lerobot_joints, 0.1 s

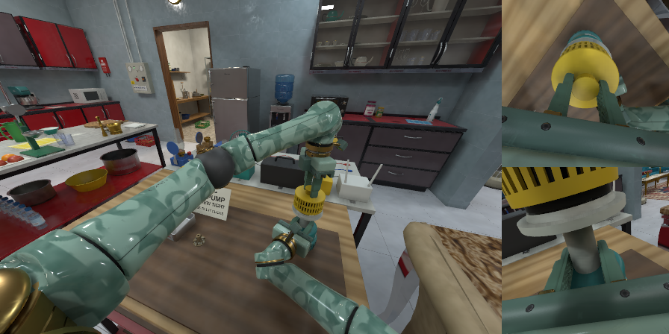R joints 69 -22 -98 48 6 -98 -45, 623 136 95, 99 -12 -6, -12 -99 0, 33. L joints 100 16 -69 60 131 -137 -133, 618 138 228, 0 -1 -100, -72 -69 1, 32. Torso joints 266. Base. Head 35 28. Camera 171 52 529, 73 50 -47, 57 -82 0
{"right_j1.pos": 69.2, "right_j2.pos": -21.9, "right_j3.pos": -98.0, "right_j4.pos": 47.9, "right_j5.pos": 5.7, "right_j6.pos": -97.8, "right_j7.pos": -44.7, "right_grip.pos": 30, "left_j1.pos": 100.5, "left_j2.pos": 16.4, "left_j3.pos": -69.3, "left_j4.pos": 60.0, "left_j5.pos": 131.2, "left_j6.pos": -136.6, "left_j7.pos": -132.8, "left_grip.pos": 29, "t1.pos": 266.4, "forward.pos": 0.0, "left.pos": 0.0, "turn_left.pos": 0.0, "pan.pos": 34.5, "tilt.pos": 28.0}

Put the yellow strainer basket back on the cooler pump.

{"right_j1.pos": 69.3, "right_j2.pos": -21.9, "right_j3.pos": -98.1, "right_j4.pos": 47.7, "right_j5.pos": 5.8, "right_j6.pos": -97.6, "right_j7.pos": -44.8, "right_grip.pos": 21, "left_j1.pos": 98.6, "left_j2.pos": 16.5, "left_j3.pos": -68.7, "left_j4.pos": 60.7, "left_j5.pos": 128.9, "left_j6.pos": -135.2, "left_j7.pos": -133.8, "left_grip.pos": 0, "t1.pos": 266.3, "forward.pos": 0.0, "left.pos": 0.0, "turn_left.pos": 0.0, "pan.pos": 34.4, "tilt.pos": 28.1}
